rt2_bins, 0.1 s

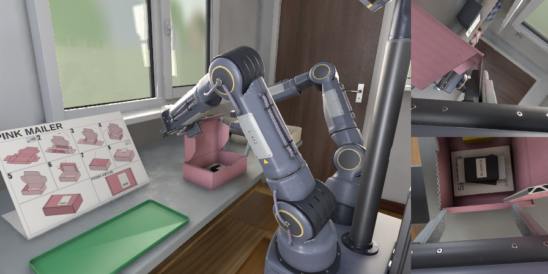R 504 -134 79, -2 44 -90, 100 5 0, 100. L 557 42 229, 40 -89 -22, 52 2 85, 2. Base. Camera -133 734 447, 66 -70 -28, -72 -69 1

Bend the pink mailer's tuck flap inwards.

0 128 128 128 128 128 128 23 129 128 128 128 134 128 194 128 128 128
